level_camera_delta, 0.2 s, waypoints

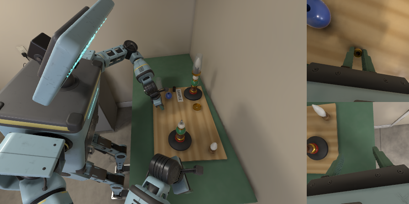R 77 644 165, 40 91 9, 20 1 -98, 76. L -3 809 685, 31 95 3, 9 0 -100, 21. Base. Camera 1598, -6 74 67, 100 8 0

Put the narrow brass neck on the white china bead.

R500500501 L500475497500500500496 B500500500
